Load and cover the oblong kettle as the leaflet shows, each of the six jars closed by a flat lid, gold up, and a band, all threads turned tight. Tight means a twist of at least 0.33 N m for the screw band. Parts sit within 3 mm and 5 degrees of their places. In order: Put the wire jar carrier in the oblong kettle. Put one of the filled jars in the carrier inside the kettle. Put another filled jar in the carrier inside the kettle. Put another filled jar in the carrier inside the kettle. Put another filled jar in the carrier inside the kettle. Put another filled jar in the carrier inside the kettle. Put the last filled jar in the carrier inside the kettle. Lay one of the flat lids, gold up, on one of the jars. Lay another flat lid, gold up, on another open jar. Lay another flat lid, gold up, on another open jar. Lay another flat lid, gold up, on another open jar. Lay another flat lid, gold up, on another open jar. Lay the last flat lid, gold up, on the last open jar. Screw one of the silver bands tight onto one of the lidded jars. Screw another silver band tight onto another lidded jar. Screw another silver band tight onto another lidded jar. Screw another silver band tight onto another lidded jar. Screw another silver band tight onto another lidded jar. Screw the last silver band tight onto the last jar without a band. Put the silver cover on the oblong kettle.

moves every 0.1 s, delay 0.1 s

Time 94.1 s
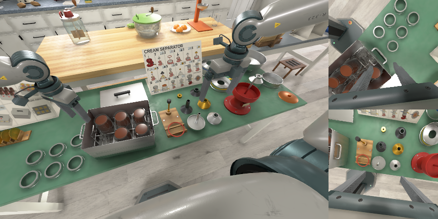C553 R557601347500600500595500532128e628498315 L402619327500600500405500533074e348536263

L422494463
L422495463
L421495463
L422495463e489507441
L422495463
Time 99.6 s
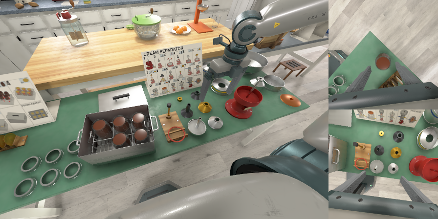C552 R557601347500600500595500532128e628498315 L266626265500600500405500533090e336549218

hold
L501498499500500500500
hold
hold
hold
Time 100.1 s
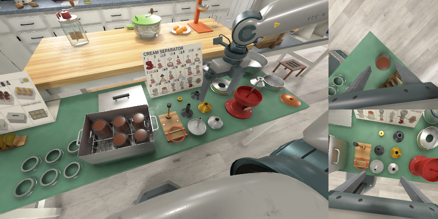C552 R557601347500600500595500532128e628498315 L266626265500600500405500532090e336549217

hold
hold
L502498500
L503498500
hold
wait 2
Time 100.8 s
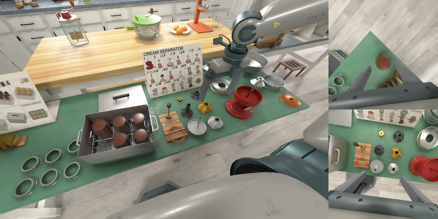C552 R557601347500600500595500532128e628498315 L266626265500600500405500532090e336549217

hold
L501511498
L501523498
L501532498
L501531499
L501522499
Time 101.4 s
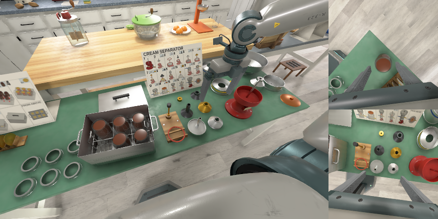C552 R557601347500600500595500532128e628498315 L266633265500600500405500532090e336551218

hold
hold
hold
hold
L501498500500500500460
L501498500500500500460
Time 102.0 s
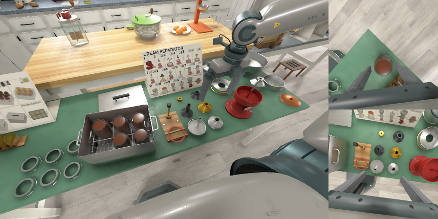C552 R557601347500600500595500532128e628498315 L266637265500600500405500532090e336554219

L502498500500500500460
L502498499500500500490
L502498499500500500490
L502498499500500500490
hold
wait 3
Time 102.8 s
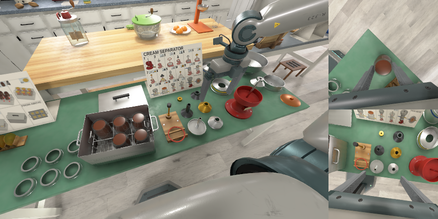C552 R557601347500600500595500532128e628498315 L266637265500600500405500532066e336554219

L502483499
L503468503
L508456519501498500500
L518454536501496501500
L533456547501494501500
L546461549500493501500
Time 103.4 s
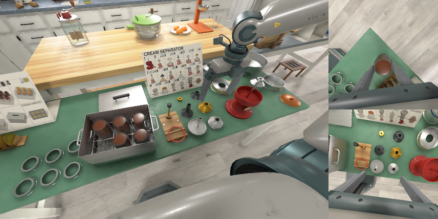C552 R558601347500600500595500532128e629498315 L269627271500600500405500530066e336550219

L557466544500493500500e500486494
L564470538501492499500e500487490
L568473534501492499500
L571475531501492499500
L573476529501493500500
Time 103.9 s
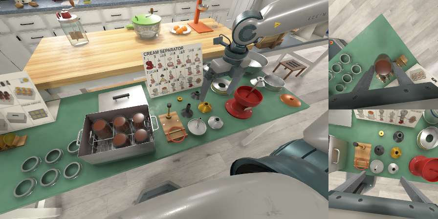C552 R557601347500600500595500532128e628498315 L290616287499600500402500520066e336545216

L574477527500493500500
L575478525500493499500
L576479524500493499500
L576480522501493499500e501490509
L577481521501493499500
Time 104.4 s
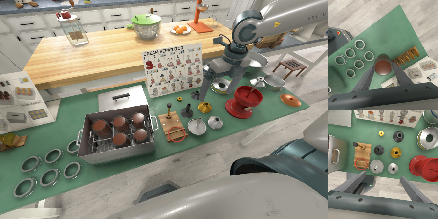C552 R557601347500600500595500532128e628498315 L317609298499600500401499511066e336543214

L578481519500493499500
L578481518500493499500
L578482517500492500500
L579483516500492500500
L579484515500492499500e504486532
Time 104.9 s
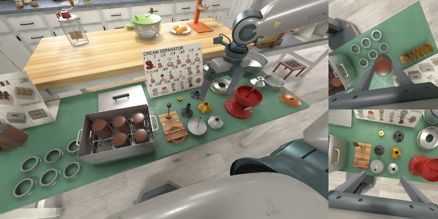C553 R557601347500600500595500532128e628498315 L346602305499600500400499501066e337539220

L580484514500493499500e506483537
L580484512500493499500e508481540
L580485511500493499500e510481543
L580486508500493500500e512481545
L580486507500493499500e515480548
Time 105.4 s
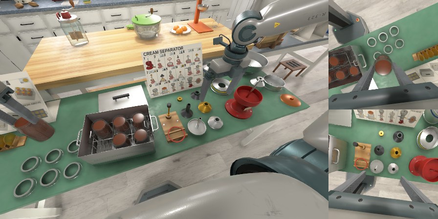C553 R557601347500600500595500532128e628498315 L375598311499600500400499491066e339534232

L581487504500493500500e517479549
L581487501500493499500e520478550
L581489496500493499500e523477550
L580490491500493499500e525477549
L575493480500492499500e526479544
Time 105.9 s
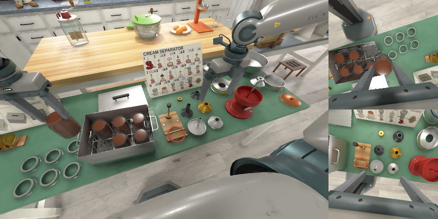C553 R557601347500600500595500532128e628498315 L405594312499600500402499482066e345526250

L568496471500493500500e523481537
L548498473e516487525
L527499481500497499500e510493514
Le504497506
L503498496
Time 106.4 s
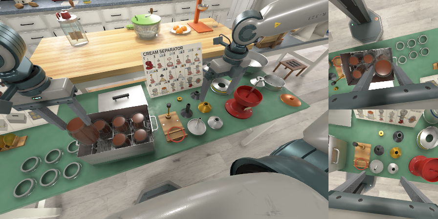C553 R557601347500600500595500532128e627498315 L425594304499600501403499475066e352519263

hold
L501497499500500500500
L501498499
L501508498
L500520498
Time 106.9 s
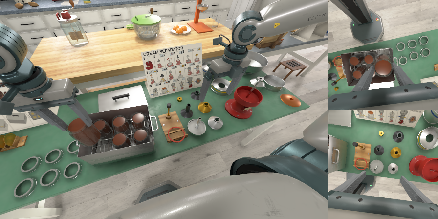C553 R557602347500600500595500532128e628498315 L426594304500600500403500474066e352519263

L500533497
L499541498e498525509
L500547498e499528511
L501549498e500530512
L500551498e501530512
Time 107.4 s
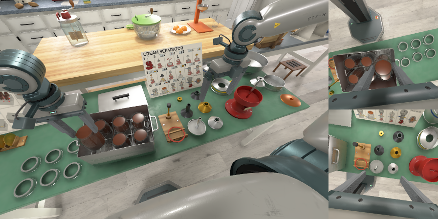C553 R557601347500600500595500532128e628498315 L426609304500600500403500474066e351526266

L500550498
L500549498
L500546498
L500538498
L500528499
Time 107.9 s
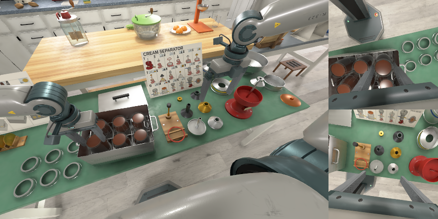C553 R557601347500600500595500532128e628498315 L426629304500600500403500474066e351539270

L500516499
L500507498
hold
hold
hold
L500500499500500500510
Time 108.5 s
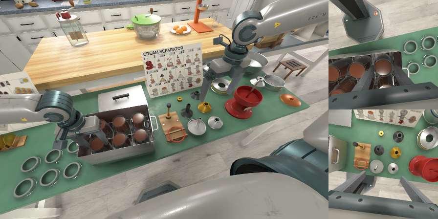C553 R557601347500600500595500532128e628498315 L426635304500600500403500474066e351545271

L500500499500500500508
L500497499
L500477499e502482499
L496455500500502501500
L477447503498510505500
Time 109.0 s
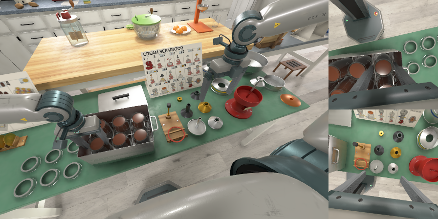C553 R557601347500600500595500532128e628498315 L426634304500600500403500474074e351544271

L454453506495519510500
L432470509493526513500e491478476
L419484512491530515500e491485477
L413496513489531515500
L410502514488532515508
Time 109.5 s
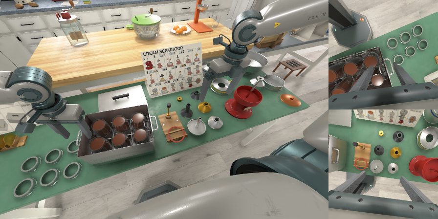C552 R557601347500600500595500532128e627498315 L409618307488599496401488497074e348532263

L410507514486531515500
L410509514485531515500e495504492
L410512513484531515500e499504499
L410514514483531515500e500504502
L411516514481530514500e501505505
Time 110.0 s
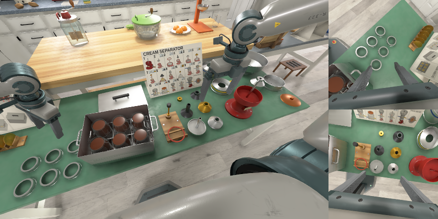C553 R557601347500600500595500532128e628498315 L376621312467594488412475540082e346533258

L411517514480529513500
L412519514479528513500
L413521514478528513500e503521513
L415525514477527512500e504528516
L418529513476526512500e504538516
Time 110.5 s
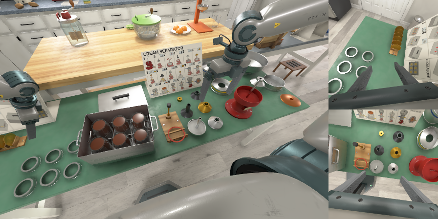C553 R557601347500600500595500532128e628498315 L342628318447583481438478576082e346536260

L426536511477523511500e507540520
Re498500502 L437542507479520509500e508544518
L450541501485514507500e505542510
L461535496492508504500
L475523495
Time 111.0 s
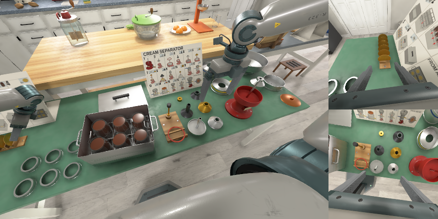C553 R557601347500600500595500532128e628498315 L315641321432569475464498593082e348550266

L486513495
hold
hold
hold
hold
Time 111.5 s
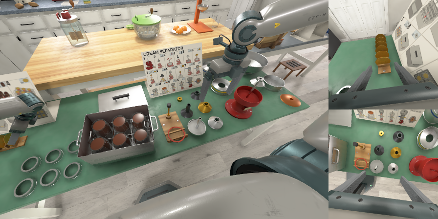C553 R557601347500600500595500532128e628498315 L309647320430567476467500594082e348556265

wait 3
L500500499
hold
hold
L490508496
L482516492
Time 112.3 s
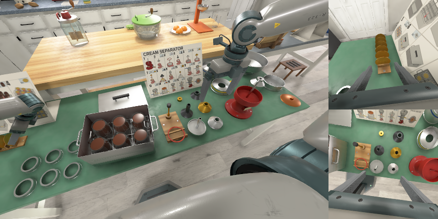C553 R557601347500600500595500532128e628498315 L309648320430567476467500594082e348556265

L477521490
L480519491500501500500
L486512494
hold
hold
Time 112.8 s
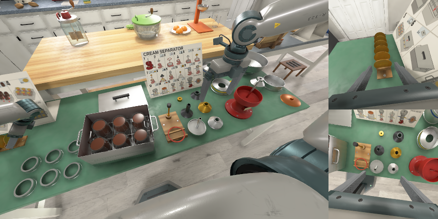C553 R557601347500600500595500532128e628498315 L302654317430567476468500595082e348560264

hold
hold
L500500499500500500460
L500500499500500500460
L501499499500500500460
L501499499500500500490
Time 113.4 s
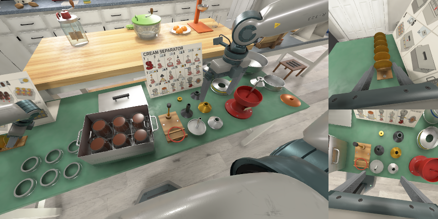C553 R557601347500600500595500532128e628498315 L301655317430567476468500595066e348560263

L501499499500500500490
L500499499500500500490
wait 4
L501493499
L501485499
L500472499
L503461500501500499500
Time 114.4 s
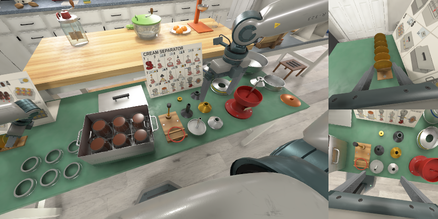C553 R557601347500600500595500532128e628498315 L301653317430567476468500595066e347559263

L516451502501500494500
L533446503502500487500
L552449506503500482500
L566455507503501479500
L577463508503501478500e499476495
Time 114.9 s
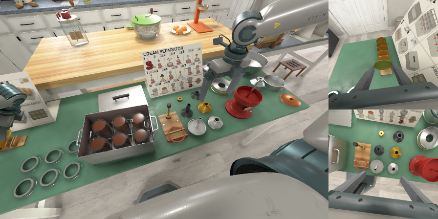C553 R557601347500600500595500532128e628498315 L311635319438576479469501595066e344549257

L582470509503501477500e501479499
L586475510503501477500
L588478510503501477500
L589480510504502477500
L590482509504502477500
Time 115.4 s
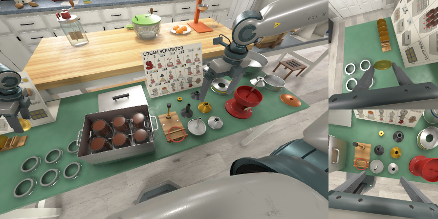C553 R557601347500600500595500532128e628498315 L342624323462591484472505596066e344541254

L590484509504502477500
L590486510504502477500e506497513
L591488510504502477500e506499514
L591488510505502477500e507501516
L592489510505502477500e507503516
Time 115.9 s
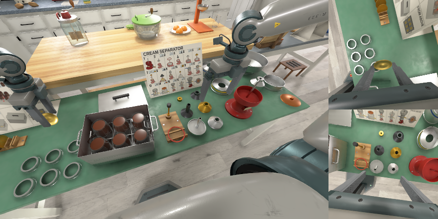C553 R557601347500600500595500532128e628498315 L375618327489599490476507597066e345539258

L592489510505502477500e508506518
L592490510505502476500e508508518
L592491510505502476500e509511520
L592492511505501476500e511514523
L592493511506501477500e512517524
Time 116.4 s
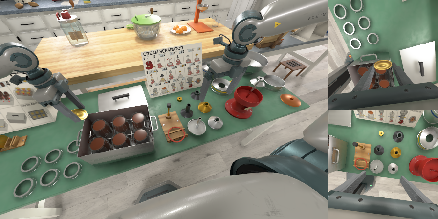C553 R557601347500600500595500532128e628498315 L409615331517598497481507598066e348541264

L592495511506501477500e514519526
L592496510506502477500e513522524
L592498510506502477500e515526527
L591501510507502477500e517529527
L589509509507501477500
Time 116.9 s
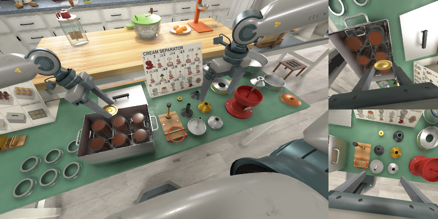C553 R557601347500600500595500532128e628498314 L443613336544590503485504599066e352546273

L581516509507501478500
L559515506505500483500
hold
hold
L505501499
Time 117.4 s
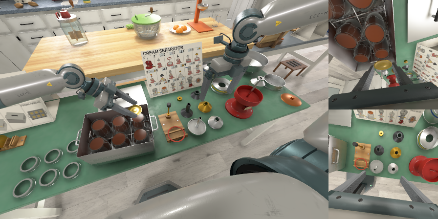C553 R557600347500600500595500532128e628498314 L468617339563577508487500599066e358558281

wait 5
L499500499
hold
hold
hold
hold
